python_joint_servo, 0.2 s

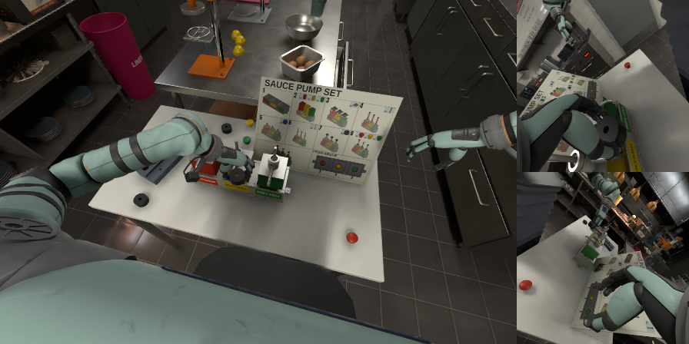R joints 36 69 -29 97 129 -86 -25, 441 -299 287, 0 0 -100, 26 97 0, 44, tips 12 11 105, 18 67 106, 3 67 106. L joints 24 54 -37 124 84 -74 10, 353 147 196, 0 1 -100, -42 91 1, 39, tips 13 -11 104, 20 -63 105, 5 -63 105. Torso joints 385. Base. Head 14 57. Camera 68 16 703, 52 13 -85, 24 -97 0
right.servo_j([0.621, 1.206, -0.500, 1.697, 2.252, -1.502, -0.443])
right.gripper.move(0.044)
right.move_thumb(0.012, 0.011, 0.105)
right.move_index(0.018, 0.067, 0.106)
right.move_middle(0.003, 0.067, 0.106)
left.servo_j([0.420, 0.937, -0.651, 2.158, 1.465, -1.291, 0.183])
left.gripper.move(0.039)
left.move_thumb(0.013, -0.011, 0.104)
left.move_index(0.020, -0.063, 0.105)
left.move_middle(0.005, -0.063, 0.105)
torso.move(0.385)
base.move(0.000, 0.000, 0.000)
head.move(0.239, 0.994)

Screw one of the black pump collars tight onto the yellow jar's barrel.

right.servo_j([0.620, 1.207, -0.500, 1.698, 2.252, -1.502, -0.444])
left.servo_j([0.558, 0.986, -0.628, 2.090, 1.690, -1.333, 0.087])
left.gripper.move(0.024)
left.move_thumb(0.013, -0.024, 0.103)
left.move_index(0.019, -0.055, 0.104)
left.move_middle(0.005, -0.055, 0.103)
head.move(0.237, 0.994)
